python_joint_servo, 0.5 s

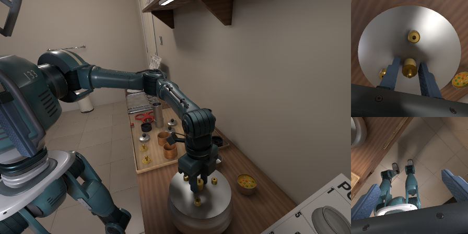R joints 129 47 -96 109 -57 103 -116, 369 -188 1244, 0 0 -100, 0 -100 0, 110. L joints 80 21 -87 71 81 -87 -159, 548 101 956, 0 0 -100, 50 87 0, 34. Torso joints 461. Base. Camera 613 -223 1364, -31 82 -48, 95 31 -8
right.servo_j([2.244, 0.818, -1.668, 1.898, -1.003, 1.795, -2.019])
right.gripper.move(0.110)
left.servo_j([1.394, 0.360, -1.517, 1.243, 1.417, -1.512, -2.779])
left.gripper.move(0.034)
torso.move(0.461)
base.move(0.000, 0.000, 0.000)

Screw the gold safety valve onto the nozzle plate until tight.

right.servo_j([2.245, 0.817, -1.668, 1.897, -1.002, 1.797, -2.019])
left.servo_j([1.368, 0.357, -1.456, 1.244, 1.378, -1.557, -1.717])
torso.move(0.460)
